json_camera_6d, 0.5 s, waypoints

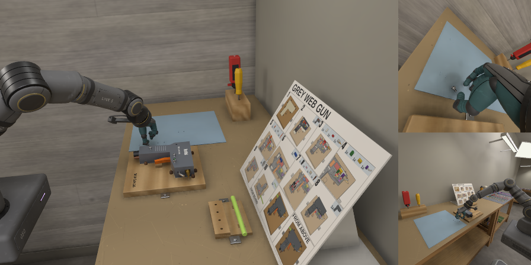R -166 32 1174, 8 88 46, 32 -46 83, 9, tips 15 24 90, 15 55 91, 6 36 62. Base. Camera 535, -6 -91 -42
{"arm": {"position": [-0.166, 0.032, 1.174], "rotation": [-0.945, -0.081, 0.316, 0.316, -0.461, 0.829], "gripper": 0.009, "thumb": [0.015, 0.024, 0.090], "index": [0.015, 0.055, 0.091], "middle": [0.006, 0.036, 0.062]}, "base": [0.000, 0.000, 0.000]}

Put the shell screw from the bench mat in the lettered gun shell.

{"arm": {"position": [-0.172, 0.049, 1.192], "rotation": [-0.927, -0.102, 0.360, 0.365, -0.456, 0.812], "gripper": 0.009, "thumb": [0.015, 0.024, 0.090], "index": [0.015, 0.055, 0.091], "middle": [0.006, 0.036, 0.062]}, "base": [0.000, 0.000, 0.000]}
